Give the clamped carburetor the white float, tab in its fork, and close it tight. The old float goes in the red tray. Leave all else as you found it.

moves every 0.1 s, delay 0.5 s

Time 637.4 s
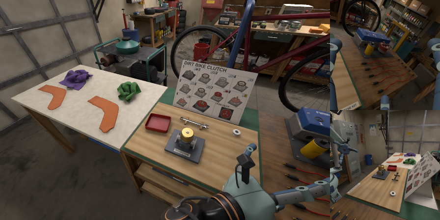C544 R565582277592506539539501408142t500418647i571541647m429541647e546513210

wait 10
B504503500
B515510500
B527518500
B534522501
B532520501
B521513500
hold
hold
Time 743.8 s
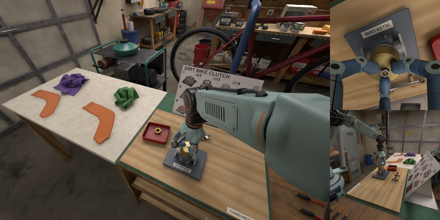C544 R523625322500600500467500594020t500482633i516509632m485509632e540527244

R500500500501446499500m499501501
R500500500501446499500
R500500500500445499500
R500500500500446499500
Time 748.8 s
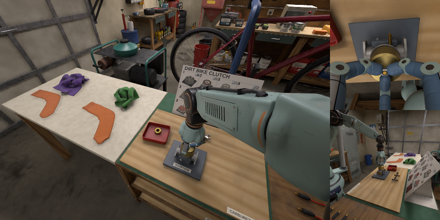C544 R523625322499600500550501413009t500487633i511506632m490506632e540527244

R500501500500446499500
R500500500500446500500
R500500500500446500500m499501501
R500500500501446499500
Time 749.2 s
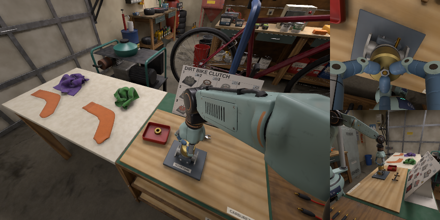C544 R523625322500600500587501451017t500483632i515509632m487507632e540527244

R500500500501445499500
R500500500500446499500
R500501500500447499500
R500501500500447500500
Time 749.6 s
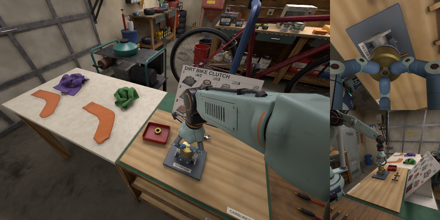C544 R523626322500600500595500530019t500482632i515509632m485508632e540527244

R500500500500446500500
R500500501501446499500
R500501500501445499500
R500501500500446499500
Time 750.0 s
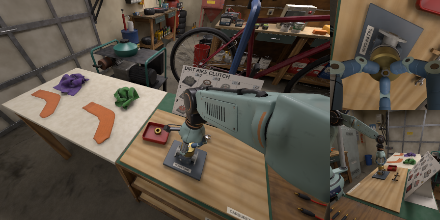C544 R523625322500600500544500590020t500481632i515509632m484509632e540527244

R500500500500446499500
R500500500500445499500
R500501500501446499500
R500501500501446499500
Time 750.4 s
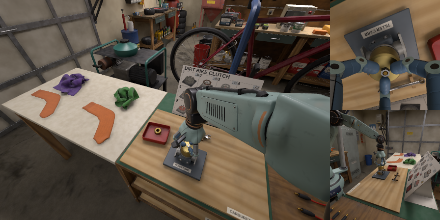C544 R523625322499600501466499594020t500482632i515509632m484509632e540527244

R500500500500445499500
R500500500500445499500
R500501500500446500500
R500500500500446500500
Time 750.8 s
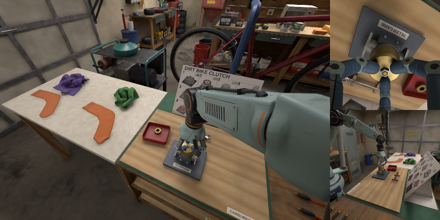C544 R523625322500600500408500540020t500482632i515509632m484509633e540527244

R500500500501449499500
R500501500501468499500
R500500500500488500500
hold
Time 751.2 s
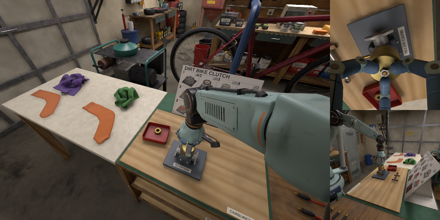C544 R523625322500600500408500461020t500482632i515509632m484509632e540527244

hold
R500501500500496500500t500505500i496498500m504498500
R500501500500492499500
R500500500500494499500t500505500m504498500
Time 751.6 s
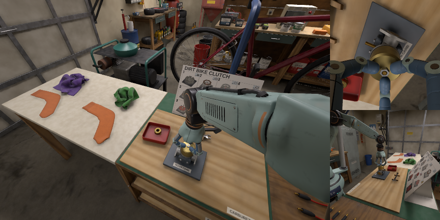C544 R523626322500600501452500412020t500482632i515509632m484509632e540527244

R500500500500503500500t500504500i496498500m504498500
R500501500500522501500t500499500m504498500
R500501500500541501500t500500499i499500500m501499500
R500501500500549501500t500502498i497499498m502498498
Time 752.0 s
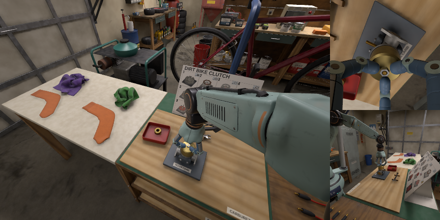C544 R523625322499600500455500411020t500482632i515509632m484509633e540527244

R500501500499552500500t500505497i495498496m505496496
R500501500499551500500t500506497i494497495m506495495
R500501500500552501500i494497496
R500500500500551501500
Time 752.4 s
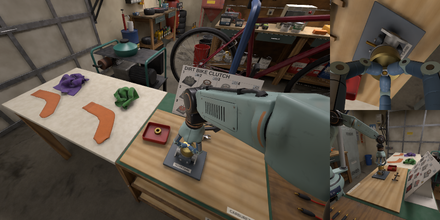C544 R523625322499600500448500414010t500487633i511506633m489507633e540527244

R500500500499552501500t500504498
R500500500499552501500
R500500500500552501500
R500500500500551500500
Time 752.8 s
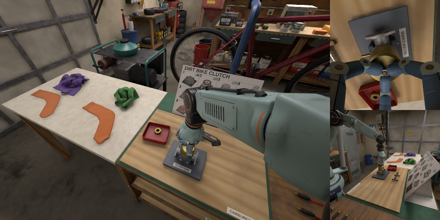C544 R523626322500600500404500472009t500487632i511506631m490507632e540527244

R500500500499551501500
R500500500500551501500
R500500499500552501500
R500501499500552501500
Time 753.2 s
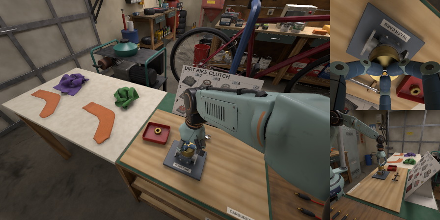C544 R523626322499600500412499547008t500488632i510506631m489506632e540527244

R500501500499552501500
R500500500499550501500
R500500499500551501500
R500501499500551500500
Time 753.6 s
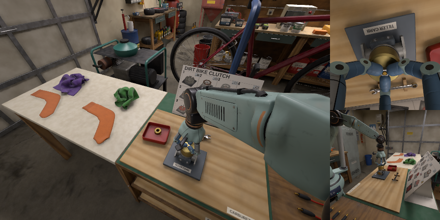C544 R523626322500600500468499595008t500488632i510506631m489506632e540527244

R500501499499552501500
R500501499499552501500
R500501499500552501500
R499501500500552500500
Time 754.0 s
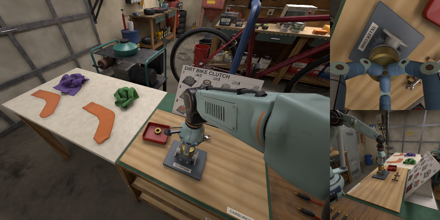C544 R523626322499600500543500590008t500488632i510506632m489506632e540527245

R499501500500548500500m504493496
R500501500500531501500i491499495
R500501500500514501500t500503498i493499496m504495496
Rt500501499i498500499m501498499
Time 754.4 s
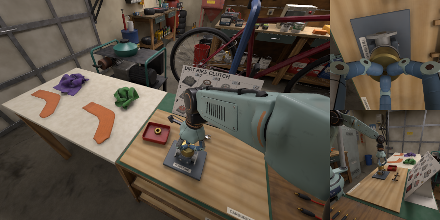C544 R523626322499600500593501536009t500488632i511505632m490507632e540527244

Rt500499500i501501500m500502500
Rt500497500i503502500m498503500
Rt500495500i505503500m496503500
Rt500488501i510507501m488505501
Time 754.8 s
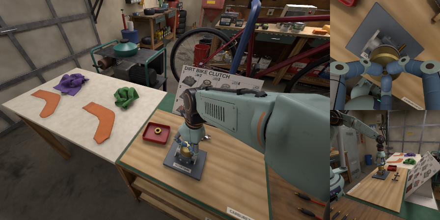C544 R523626322500600501596501473010t500487632i513504632m490508632e540527244

R500500500t500490501i508507501m487505501
Rt500492501i506507501m487504501
Rm491502501
Ri502503501
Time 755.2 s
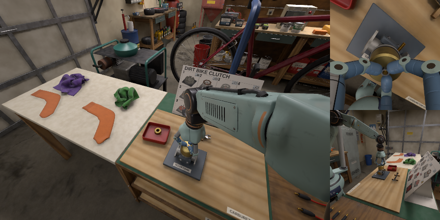C544 R523626322499600501595501469013t500486632i514505632m489509632e540527244

Rm497500501
Rt500502500i501501500m497501501
R500500500t500505498i497498498m503499499
R500493500t500507498i494496497m507497498
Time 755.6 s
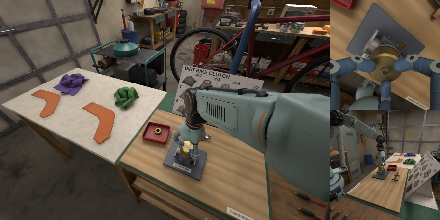C544 R523626322499600501595501469035t500475632i522512632m478514632e540527244

R500485500t500506498i493495497m508497497
R500482500
R500485500t500495502i504502503m499501503
R500492500i505503503
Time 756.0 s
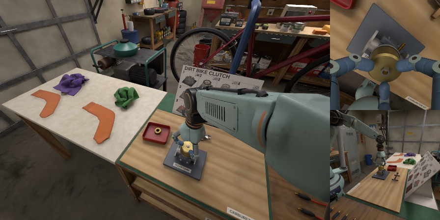C544 R523625322499600501595501469039t500473633i523514632m474514632e540527244

hold
hold
hold
R501494505500496499500
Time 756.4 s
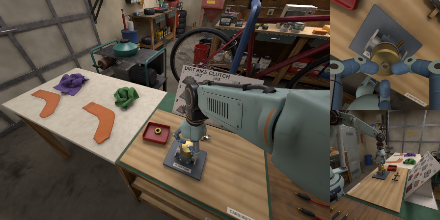C544 R523620322499600501595501469024t500481631i517510629m481511629e541526243

R503489511501490499500
R507492520502482498500
R510500528503475497500
R511506532504472496500
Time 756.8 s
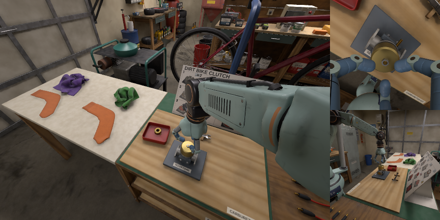C544 R523618322499600501595501470034t500475633i521512632m479513633e541525242

R511511532504470496500
R511514530504470496500
R510516529504471495500
R509519528503471494500
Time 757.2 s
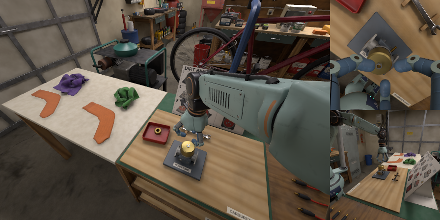C544 R525615328501600503599499489034t500475633i522512632m478513633e540527244

R509522526503470494500
R508524524503470494500
R507525521503471493500
R506528517502473493500
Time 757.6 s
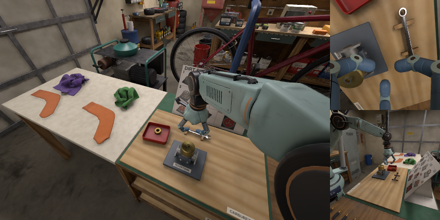C544 R529620342504600509594493532034t500475633i522512632m478513633e540533253

R505530513502474493500
R503524507502482495500
R501517502501491497500
R500508501500497499500
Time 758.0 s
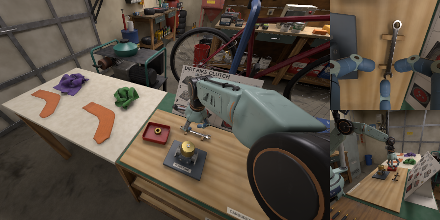C544 R533630353507599515571484569034t500475633i522512632m478513633e540541261

R500503500500499500500
R500500500
hold
R501501500
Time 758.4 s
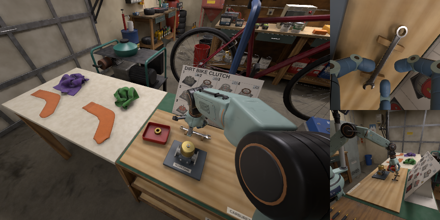C544 R535640358510598519545478587034t500475633i522512632m478513633e540546266

R506507503
R511512505
R511514505
R507513503
R502512501
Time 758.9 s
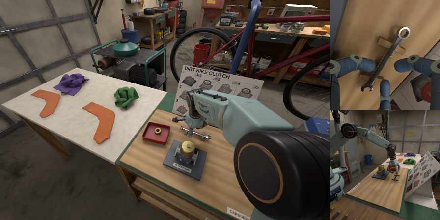C544 R535642358510597520542478588034t500475633i522512632m478513633e540547266

R500510500
hold
hold
R500500500
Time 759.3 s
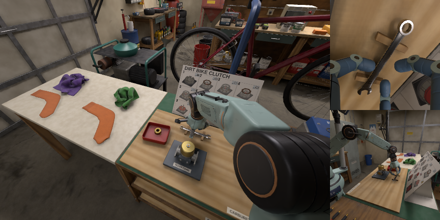C544 R539647360510598520542478588034t500475633i522512632m478513633e541550268

Rt500506500i496498501m505497500
hold
Rt500505500i496497500m505497500
Rt500503500i495497500m505497500
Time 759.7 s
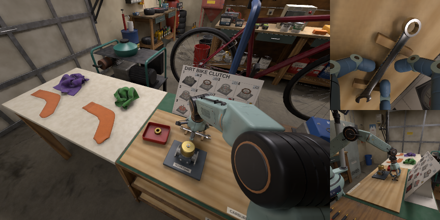C544 R539651360510598520542478588034t500475633i522512632m478513633e541552270

Rt500503500i495497500m505497500
Rt500504500i495497500m505497500
Rt500499499i495497499m505497499
Ri495497499m505496499
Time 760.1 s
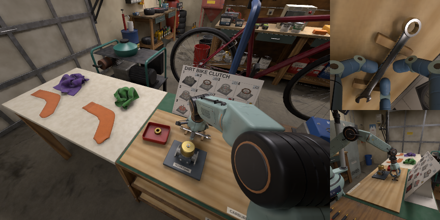C544 R539651360510597520542478588025t500480633i519511633m482510633e541552270

Rt500499499i495497499m505496499
Ri496497500m504497500
Ri496497500m504497500
Ri496497500m504496500
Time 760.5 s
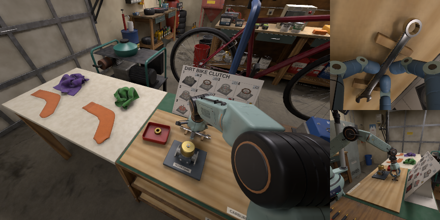C544 R539651360510597520542478588016t500482633i513508633m488508634e541552270

R500501500500501500500t500502499i497498499m502498499
Rt500504498i497498497m503497497
R500502499500500500500t500506497i495496494m505496494
Rt500506497i494496494m506495494
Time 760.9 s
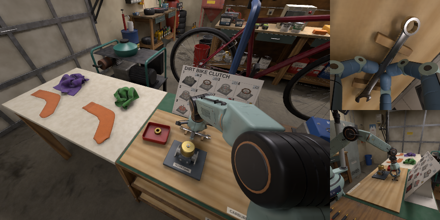C544 R539650360510597520542478588010t500480633i509506633m492506633e541552270

R500498500
R499492500
R499488500
R500487500
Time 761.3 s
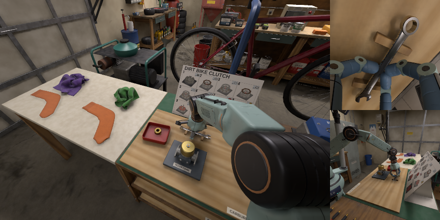C544 R539650360510597520543478587008t500480633i507505633m494505633e541552270

R501490500
R500495500
R500498500
hold
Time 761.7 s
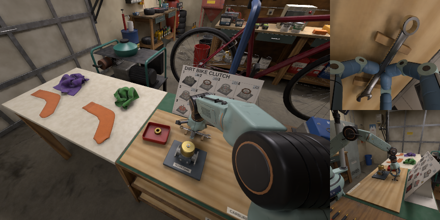C544 R539648360510597520543478588008t500481632i507505633m494505633e541551269

hold
R500491500500498500500
R499480499500496500500
R498469496501491500500
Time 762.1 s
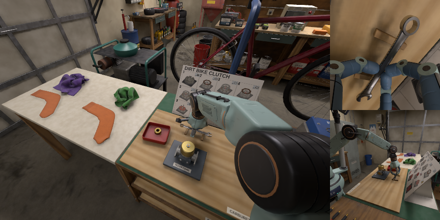C544 R539645360510597520543478588008t500481632i507505633m494505633e541549268

R496463492501485500500
R492460487500483500500
R488461482501482500500
R485467476501482499500
R482472472501482499500
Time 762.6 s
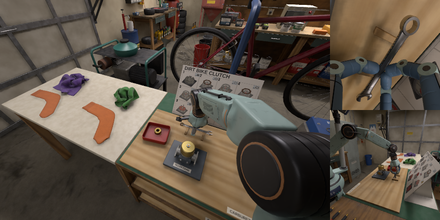C544 R539641360509597521540477589008t500481632i507505633m494505633e541547266

R479479468501482500500
R478485466502482500500
R477490465502483499500
R476494464502483499500
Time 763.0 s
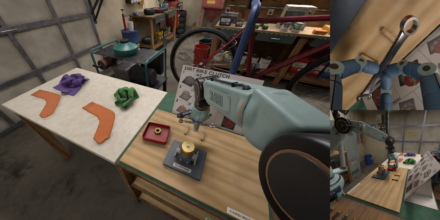C544 R536625355504597524518476595008t500481632i507505633m494505633e542537257

R476498464502482499500
R476502463503482499500
R476505463503483499500
R476508464503483499500
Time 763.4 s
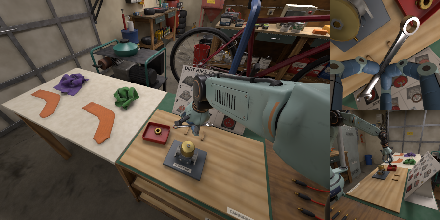C544 R527615341498596527491473596008t500481632i507505633m494505633e542526243

R477511465503483498500
R479513468503485499500
R484515476502490500500
R491515487500496500500
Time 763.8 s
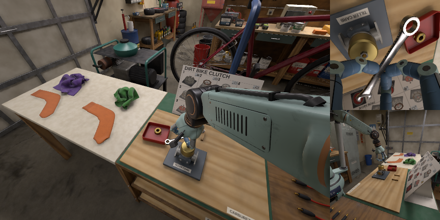C544 R516614325492595530466469589008t500481632i507505633m494505633e542519230

R496514495
R499512499
R500507499500500500500
hold
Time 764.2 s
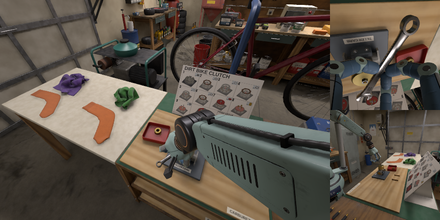C544 R506619310487594533445466576008t500481632i507505633m494505633e543515221

hold
hold
R503501503
R505502505
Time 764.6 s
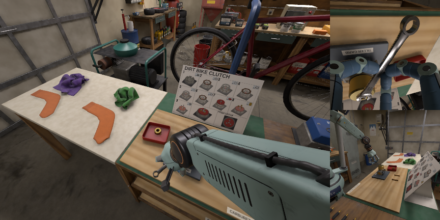C544 R504624307486594532442466574008t500481632i507505633m494505633e542516222

R505501505
R504500505
R504500505
R504500505
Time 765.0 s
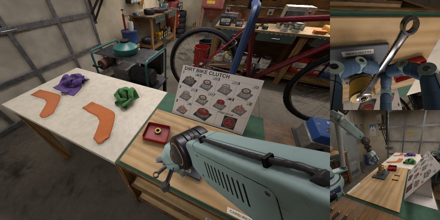C544 R504625307486594532442465574008t500481632i507505633m494505633e542516222

hold
hold
hold
R498501504500506500500t500508496i490494492m509493492
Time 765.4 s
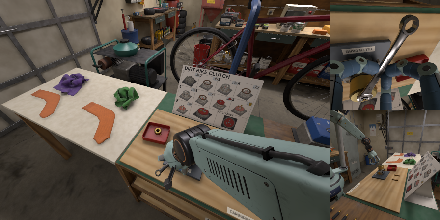C544 R506626309485594532442466574008t500481632i507505633m494506633e542516224

R495502507500512500500t500512494i485491487m514490487
R494502508500513500500t500512493i485491486m514489486
R495501508500513500500i485490486m514489486
R496500508500514500500
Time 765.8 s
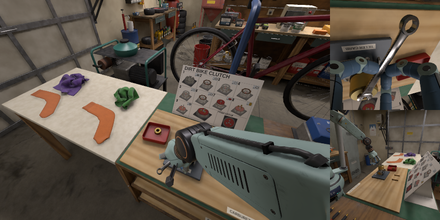C544 R507626310485594532442466574008t500481632i507505633m494506633e542517224

R496499509500514500500t500511494
R496500509500514501500
R497500509500514500500
R497500509500514500500
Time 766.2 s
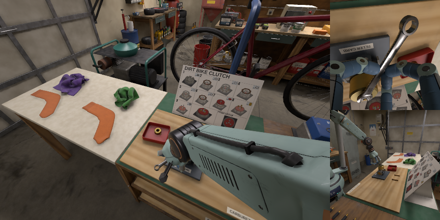C544 R505626313490594534452466581006t500483631i507505633m495506632e541517227

R498500509500514500500
R499500509500514500500
R499500509500514500500
R500500510500514500500
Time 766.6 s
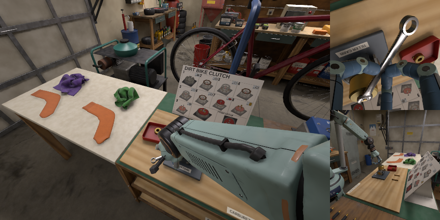C544 R504627316497594535470466589006t500483631i507505633m496506632e538519230

R500500510500513500500
R501500510500513500500
R502500510500514500500
R502500510500514500500
